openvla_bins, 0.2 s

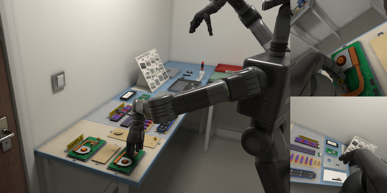R 280 -325 1307, -2 93 37, -70 -28 65, 96, tips 15 -12 123, 21 106 124, 4 106 125, -13 107 122, -28 104 102. L -59 264 1199, -1 93 37, 19 -36 91, 6, tips 15 -37 124, 24 -58 125, 6 -57 125, -10 -40 60, -21 -40 54. Base. Camera 725, 3 -93 -37

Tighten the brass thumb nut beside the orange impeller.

128 128 128 128 128 128 255 128 128 128 128 128 128 128 128 128 128 128 128 128 128 128 128 128 127 127 205 159 0 127 125 127 128 129 128 128 129 128 128 128 127 128 128 127 128 128 128
